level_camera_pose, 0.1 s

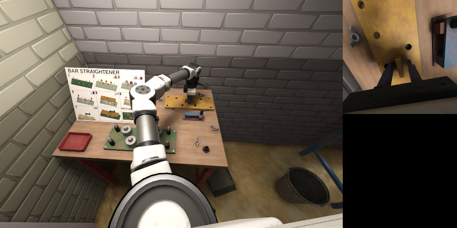R 120 590 625, 0 100 0, -6 0 -100, 37. Base. Camera 629, 0 76 65, 100 0 0
R530648406500600500494500400037 B500500500

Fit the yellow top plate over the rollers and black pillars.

R530648406500600500494500400003
